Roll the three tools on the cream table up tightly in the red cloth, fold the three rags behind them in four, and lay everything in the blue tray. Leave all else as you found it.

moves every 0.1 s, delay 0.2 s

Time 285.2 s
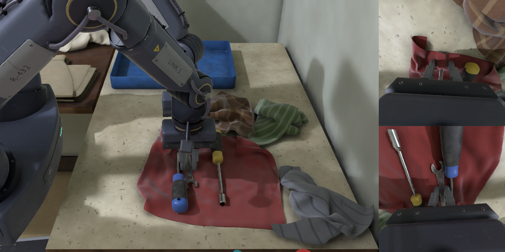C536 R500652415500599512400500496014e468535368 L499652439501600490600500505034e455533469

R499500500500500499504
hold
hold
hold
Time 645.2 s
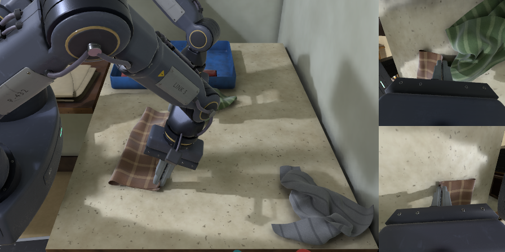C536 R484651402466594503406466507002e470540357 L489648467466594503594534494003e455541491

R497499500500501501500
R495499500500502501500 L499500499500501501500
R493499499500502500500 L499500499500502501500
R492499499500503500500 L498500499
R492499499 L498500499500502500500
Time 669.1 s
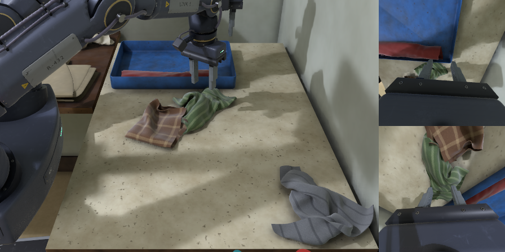C536 R512635479504600505416500555046e463559415 L523616520501600500600499499046e447541507

R510506503502486498500 L496504513
R507503502502490499500 L497502509
R504501500501494499500 L497501506
R501500499
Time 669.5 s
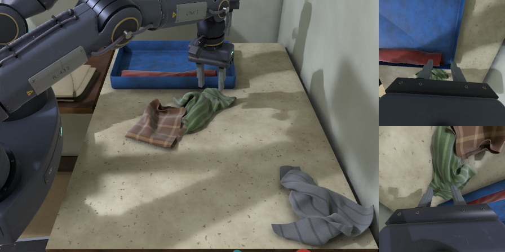C536 R517638481505600508406501535046e465565416 L522618526501600500600499499046e446543509

R499500499500499500500
hold
R499499499
hold
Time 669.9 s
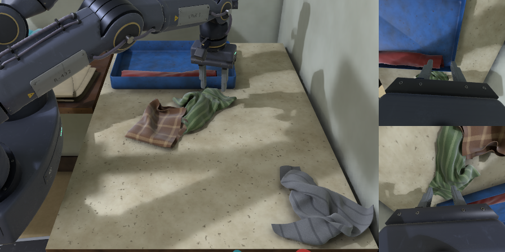C536 R518638481504600508405501531046e465566417 L521618527501600500600499499046e446543509

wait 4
L499499498
hold
hold
hold
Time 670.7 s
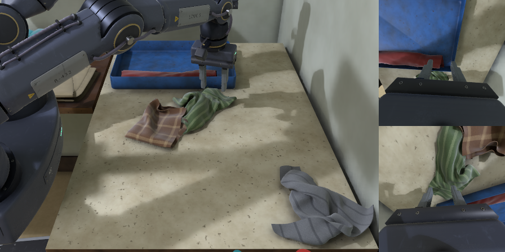C536 R518638481504600508405501532046e465566417 L522618527500600500600500499046e446543509

R499501499
R499504499
R499509499
R499513498
R498517498
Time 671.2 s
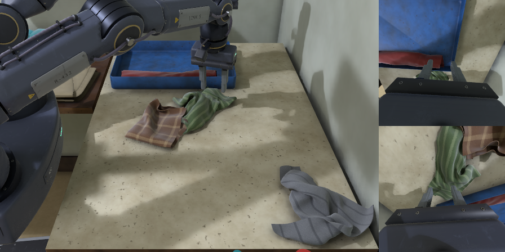C536 R518640481504600508405501532046e465567417 L522618527501600500600499499046e446543509

R498519499
R499518499
R500515499
R499511498
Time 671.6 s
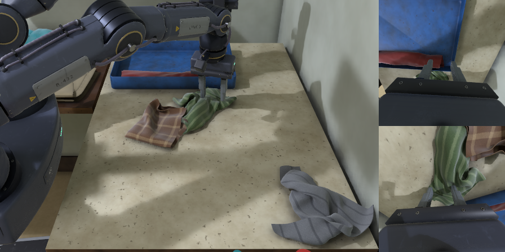C536 R517648481504600508405501532046e466571418 L522618527501600500600499499046e446543509

R499506499
R499502499
hold
hold
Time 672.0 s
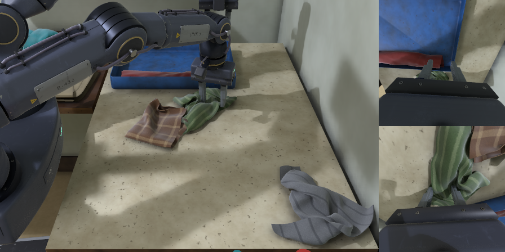C536 R518651481504600508405501532046e466573418 L522618527501600500600499499046e446543509

R499499498500500500494
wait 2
R499499499500500499494
hold
R498499499500500500494
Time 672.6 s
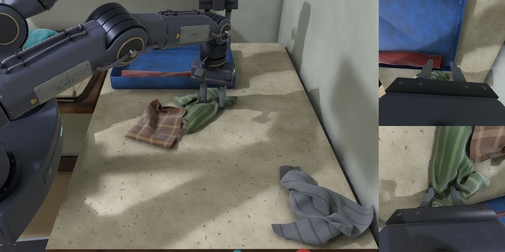C536 R518651481504600508405501532035e466573418 L522618527501600500600499499046e446543509

hold
R499499499500500500494
hold
R499499498500500500494
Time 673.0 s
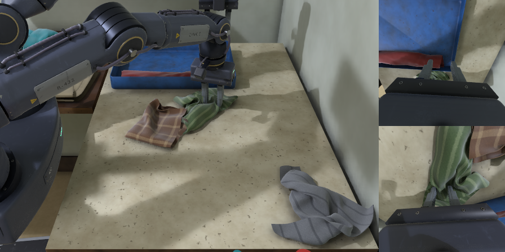C536 R517651481504600508405502532023e466573418 L522618527501600500600499499046e446543509

hold
R499499499500500500494
hold
R499500499500500500497
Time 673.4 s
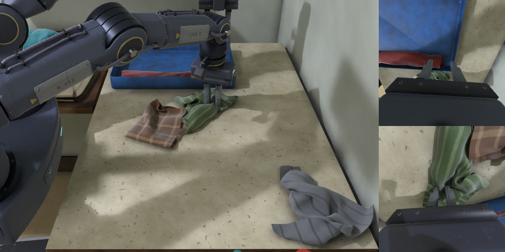C536 R518651481504600508405502532011e466573418 L522618527501600500600499499046e446543509

hold
R499499498500500500497
hold
hold
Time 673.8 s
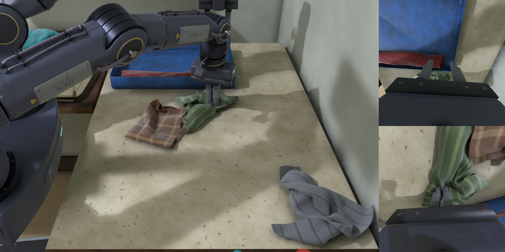C536 R518651481504600508405502532003e466573418 L522618527501600500600499499046e446543509

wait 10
R499497499
R499493498
R499487496
R500483494501500500500
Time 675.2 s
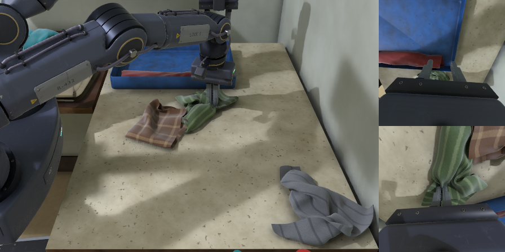C536 R518650481504600507405502532003e466572418 L522618527501600500600499499046e446543509

R501479492
R501477490500499500500
R503477488
R504479486499499500500
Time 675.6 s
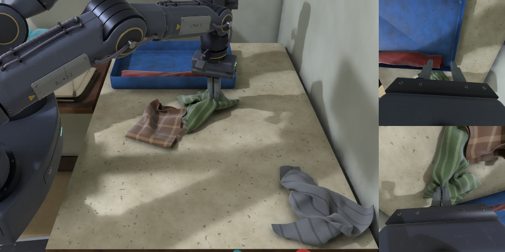C536 R518642478504600508405502531003e466565415 L522618527500600500600500499046e446543509

R506480484499498500500
R506480483
R506481483499498499500
R506481483
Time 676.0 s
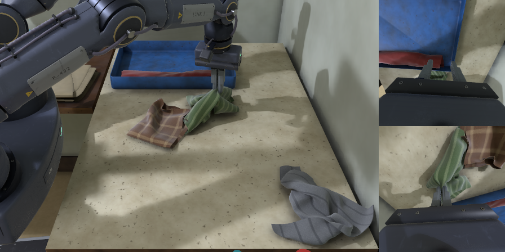C536 R521634472504600507404502529003e467559411 L522618527500600500600500499046e446543509

R507481483499499500500
R507481482499498500500
R507482483
R507483481499498500500
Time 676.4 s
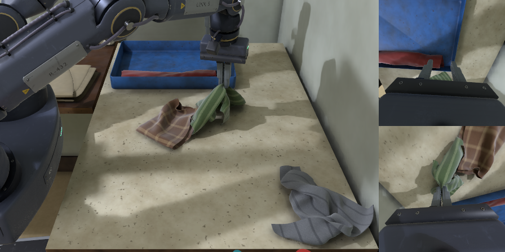C536 R524627466505600506404503527003e467554406 L522618527500600500600500499046e446543509

R507486479499498500500
R507488477498498500500
R507490476
R508491475498498500500
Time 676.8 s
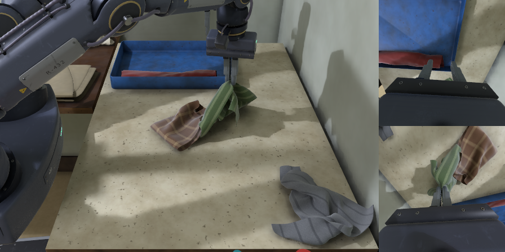C536 R527621458505600505403504524003e468550401 L522618527501600500600499499046e446543509

R509491474498498499500
R508492475498498500500
R507493477498499500500
R506494480498499500500
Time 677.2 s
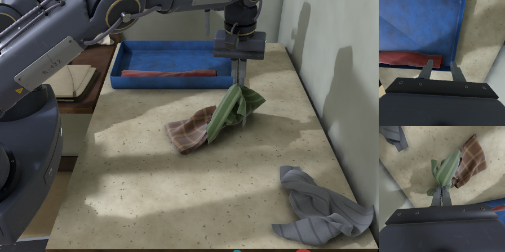C536 R531618447505600502402504522003e469547396 L521618527501600500600499499046e446543509

R504494486
R502496490
hold
hold
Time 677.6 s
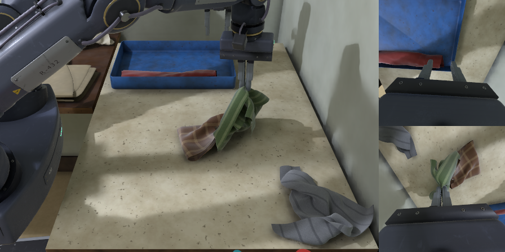C536 R533616442505600500402505521003e469546393 L522618527501600500600499499046e446543509

hold
hold
hold
hold
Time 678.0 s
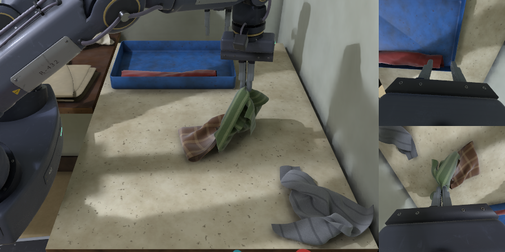C536 R533616442505600500402505521003e469546393 L522618527501600500600499499046e446543509

hold
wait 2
L501499495499499500500
L503500491497498501500
L505501484495498501500
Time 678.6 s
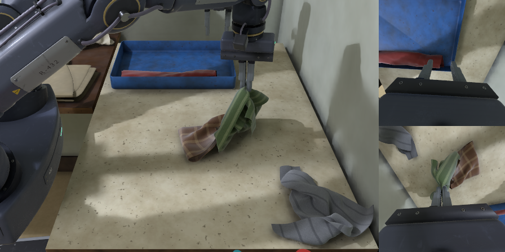C536 R533616442505600500402505521003e469546393 L522618527500600500600500499046e446543509

L508502478492497501500
L510503472489495501500
L512504469488494501500
R499499499500499500500 L513504467488494501500
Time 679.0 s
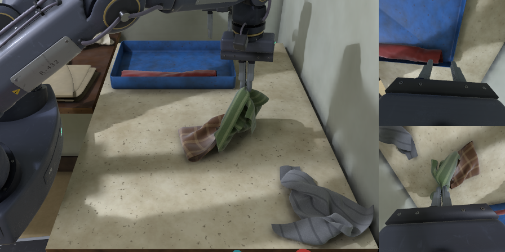C536 R533616442505600500402505521003e469546393 L525619520499600491600501503046e450547509

L513503466487495502500
L514503466487495502500
L514504467487494502500
L514503466487494501500
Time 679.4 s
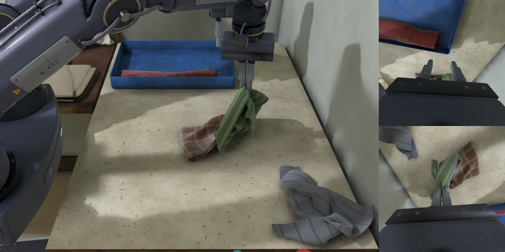C536 R533616442505600500402505520003e469546393 L530621507498596473599505511046e455554507

L512503468488494501500
L511502469488495501500
L510502474490496501500
L507501481493497501500
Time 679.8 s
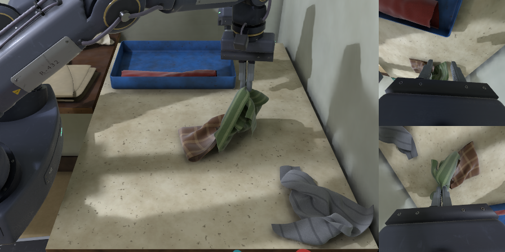C536 R533616442505600500402505520003e469546393 L536623492499589455598511518046e460561505

L504500488496498500500
L501499494498499500500
hold
hold
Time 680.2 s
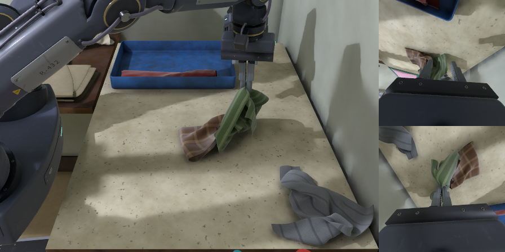C536 R533616442505600500402505520003e469546393 L539623487499586448597513520046e462565503

hold
R499500497 L499499498501500499500
R500502494501500500500 L498499498502501499500
R501506490 L497498497505502499500
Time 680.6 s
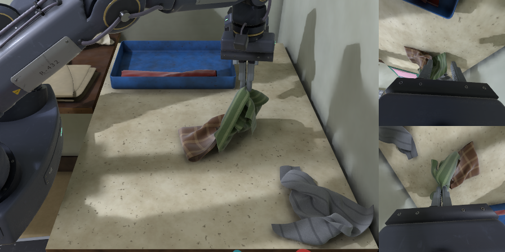C536 R533616442505600500402505520003e469546393 L539623487499586448597513520046e462565503

R502508487502500500500 L497497496508503499500
R502511484502500500500 L497497495510503498500
R502512481502500500500 L496497495511504498500
R502513481502500500500 L496497495511504498500
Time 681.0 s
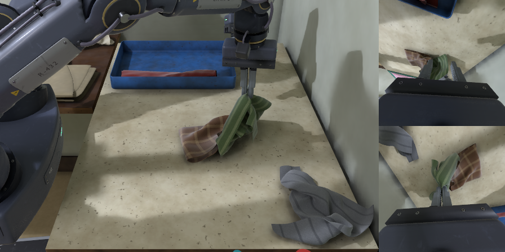C536 R534620437505600502402504521003e470545388 L538623486499590457598509518046e461560502

R503513482502500500500 L497497495510504498500
R503515484 L496498495509504498500
R503516484501500500500 L496498496509504498500
R502517485 L496499495508503499500
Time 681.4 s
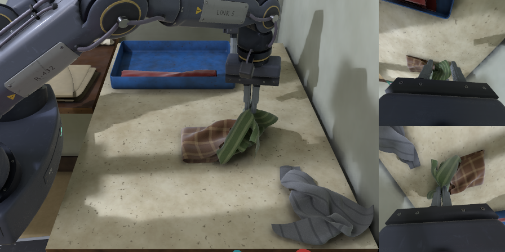C536 R536626430505600505402504521003e472544383 L537622484500595470599504513046e460553498

R502517485 L496499495508503499500
R502518485500500501500 L496499494508503500500
R502518485 L496498494507504499500
R502517486 L496499495507503499500
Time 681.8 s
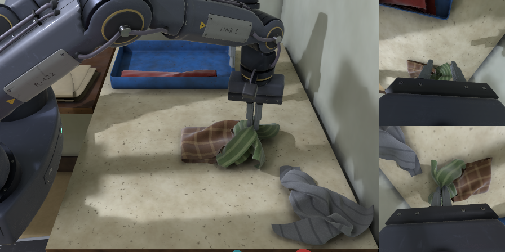C536 R537633424504600505402503521003e474546379 L536622482500598481600502509046e459549495

R501517487 L496500496506503499500
R501517488500500501500 L496500495506503500500
R501517488 L497500495506503500500
R501516489500500501500 L497501495505502500500
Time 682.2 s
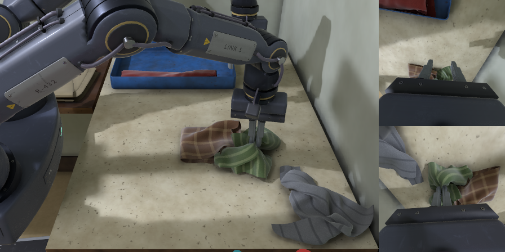C536 R538641419503600505402502521003e476549377 L535622480500600490600500504046e458546492

R500516489500500501500 L496501495504502500500
R500515490500500502500 L497500496504502500500
R500512492 L497500497504502500500
R500509495 L498500497
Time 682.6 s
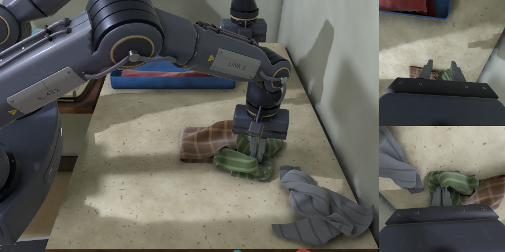C536 R539648414501600505402500521003e478553375 L534623479500600497600500501046e458544489

R499506496 L498500498502501500500
hold
hold
hold
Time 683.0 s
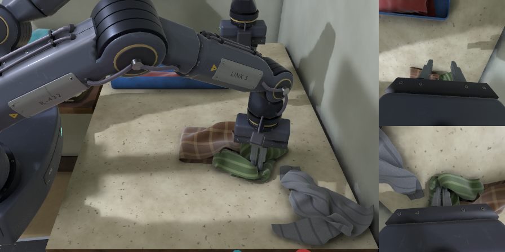C536 R539651413501600505402499521003e479554374 L534623478500600500600500499046e458543488

hold
hold
L499500500
L499500501
hold
